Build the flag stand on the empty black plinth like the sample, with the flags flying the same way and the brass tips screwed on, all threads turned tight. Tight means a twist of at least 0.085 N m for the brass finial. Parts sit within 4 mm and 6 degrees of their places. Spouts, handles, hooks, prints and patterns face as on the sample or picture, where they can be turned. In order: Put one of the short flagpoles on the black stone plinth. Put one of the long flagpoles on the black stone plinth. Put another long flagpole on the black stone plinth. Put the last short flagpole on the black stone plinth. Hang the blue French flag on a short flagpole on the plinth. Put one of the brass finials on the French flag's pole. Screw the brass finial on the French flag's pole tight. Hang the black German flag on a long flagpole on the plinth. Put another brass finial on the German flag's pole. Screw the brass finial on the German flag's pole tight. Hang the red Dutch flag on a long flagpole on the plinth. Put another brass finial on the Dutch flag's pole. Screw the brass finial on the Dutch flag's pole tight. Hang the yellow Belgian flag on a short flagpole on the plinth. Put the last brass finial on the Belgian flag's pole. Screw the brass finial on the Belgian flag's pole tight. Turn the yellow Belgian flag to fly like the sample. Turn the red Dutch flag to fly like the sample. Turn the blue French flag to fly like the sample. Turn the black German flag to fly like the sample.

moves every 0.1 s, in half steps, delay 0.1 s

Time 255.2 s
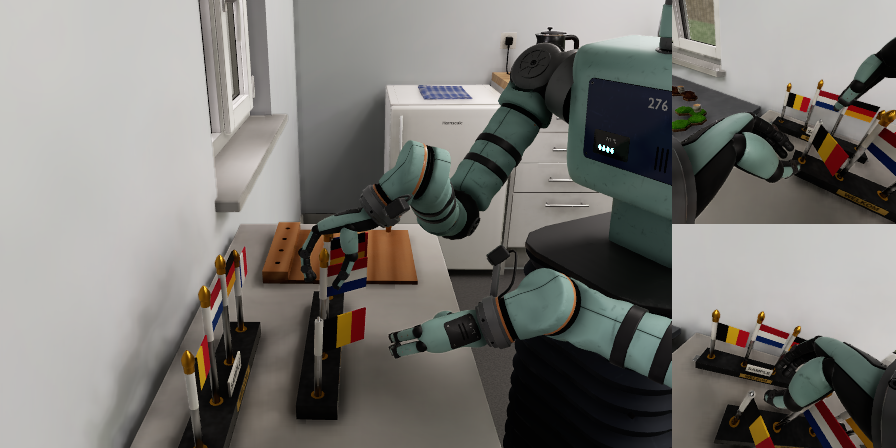C522 R494594435479593470407490535028t512519604i520560605m505560605e550595498 L520611419448554566579500562013t512474605i518448605m504448605e621590362

R484454602505448488500t500499500e462488592 L464524535501502502500
R497468612505448491500e482496596 L478510529
R511482616506450495500 L488502526
R518494618509452498500 L491498523
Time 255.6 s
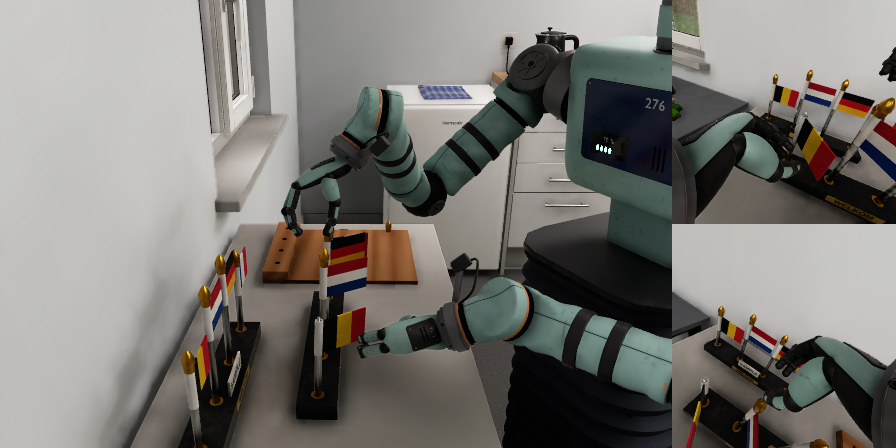C522 R490585453497595469400498502030t513518604i520561605m505561605e541593519 L511616427449553568580500560013t512474605i518448605m504448605e613593369

R524506618508454501500 L496496514
R527514616507458502500e540512594
R530520613507460499500e549514584 L502498499
R533524611508460501500e554510577
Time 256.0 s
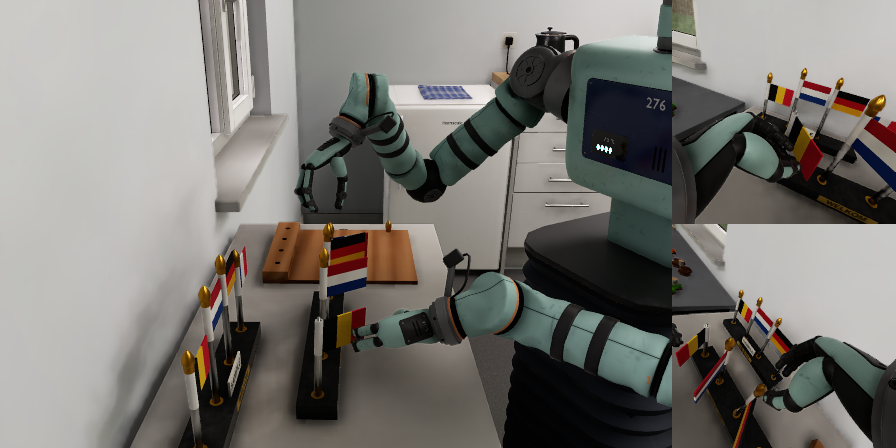C522 R495585483508597476407498462031t513518604i520561605m505561605e547595542 L510617431449553568580500560013t512474605i518448605m504448605e611594372

R534528609507464502500e562512568
R537532610507466502500e566512560
R539536608507468502500e568512553
R539538606507472502500e569510544
